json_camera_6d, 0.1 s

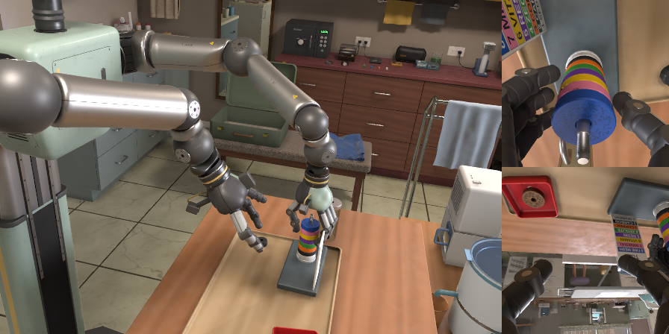R 12 137 933, 52 77 37, 1 -44 90, 62, tips 0 -41 145, 23 103 129, 0 39 147, -23 102 129. L 151 166 1160, -5 88 47, -87 -27 41, 55, tips 0 35 145, 23 -31 147, 0 -37 147, -23 -31 146. Base. Camera 760, 6 -90 -44
{"right": {"position": [0.012, 0.137, 0.933], "rotation": [-0.854, 0.464, 0.235, 0.008, -0.439, 0.898], "gripper": 0.062, "thumb": [0.000, -0.041, 0.145], "index": [0.023, 0.103, 0.129], "middle": [0.000, 0.039, 0.147], "ring": [-0.023, 0.102, 0.129]}, "left": {"position": [0.151, 0.166, 1.160], "rotation": [-0.488, 0.389, -0.782, -0.872, -0.268, 0.411], "gripper": 0.055, "thumb": [0.000, 0.035, 0.145], "index": [0.023, -0.031, 0.147], "middle": [0.000, -0.037, 0.147], "ring": [-0.023, -0.031, 0.146]}, "base": [0.000, 0.000, 0.000]}

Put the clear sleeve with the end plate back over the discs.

{"right": {"position": [0.012, 0.137, 0.933], "rotation": [-0.854, 0.464, 0.235, 0.009, -0.440, 0.898], "gripper": 0.063, "thumb": [0.000, -0.041, 0.145], "index": [0.023, 0.103, 0.129], "middle": [0.000, 0.039, 0.147], "ring": [-0.023, 0.102, 0.130]}, "left": {"position": [0.157, 0.128, 1.149], "rotation": [-0.480, 0.391, -0.785, -0.876, -0.265, 0.403], "gripper": 0.075, "thumb": [0.000, 0.047, 0.145], "index": [0.023, -0.045, 0.147], "middle": [0.000, -0.048, 0.147], "ring": [-0.023, -0.045, 0.147]}, "base": [0.000, 0.000, 0.000]}
